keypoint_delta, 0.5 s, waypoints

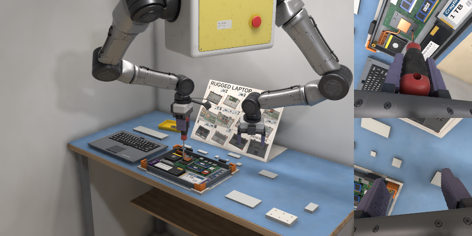R 294 710 1658, 3 98 17, 99 0 -16, 82. L 17 647 1670, 0 100 0, -36 0 -93, 31. Base. Camera 829, 0 34 94, 100 1 0

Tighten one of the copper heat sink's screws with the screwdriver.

R500500500 L500501499474500550522500454 B500500500
